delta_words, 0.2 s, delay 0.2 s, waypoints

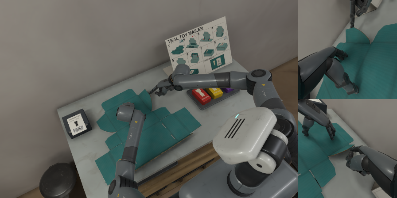R 14 1015 790, 0 98 -21, -81 12 57, 0, tips 34 82 88, 32 131 109, 6 40 64, -13 37 59. L -172 1058 697, -7 100 2, 3 2 -100, 96, tips 17 10 121, 29 -106 123, 6 -108 125, -18 -107 121. Base. Camera 1074, -5 79 61, 100 7 0

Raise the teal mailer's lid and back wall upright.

R right 21 up 37 away 25 tipaway 6 ccw 13 tipright 1t500500500i500501499m500500500r500499501 L right 2 down 10 tipnear 1 tipright 1t503497501i500499500m500501500r500500500 B500500501
